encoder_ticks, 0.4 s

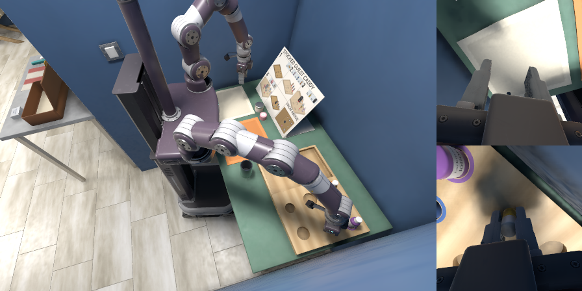R joints 27 69 11 52 1 36 -2, 578 -453 57, 19 -8 -98, -44 -90 -1, 20. L joints 31 -6 49 112 -1 25 -50, 288 328 181, 0 1 -100, -34 -94 -1, 48. Torso joints 762. Base. Camera 194 -629 973, -5 54 -84, 100 -1 -7
2359,2838,2171,2642,2061,2452,2027,20,2403,1984,2606,3318,2035,2329,1477,48,762,0,0,2048

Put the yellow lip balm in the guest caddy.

2359,2840,2174,2644,2060,2443,2027,34,2403,1985,2605,3317,2035,2329,1478,48,762,0,0,2048
